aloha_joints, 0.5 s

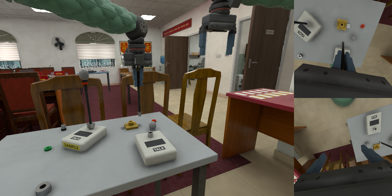R joints 117 45 -92 112 -66 98 -112, 660 -157 348, 0 0 -100, 0 100 0, 110. L joints 120 36 -113 101 112 -81 59, 772 122 232, 1 0 -100, 0 -100 0, 12. Torso joints 498. Camera 205 247 316, 93 -27 -25, -28 -96 -3
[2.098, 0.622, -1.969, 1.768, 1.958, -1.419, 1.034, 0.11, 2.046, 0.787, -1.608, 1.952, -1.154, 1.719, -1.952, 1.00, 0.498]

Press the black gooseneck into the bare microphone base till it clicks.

[2.153, 0.670, -1.958, 1.992, 1.974, -1.392, 1.199, 0.00, 2.044, 0.786, -1.609, 1.949, -1.155, 1.718, -1.954, 1.00, 0.498]
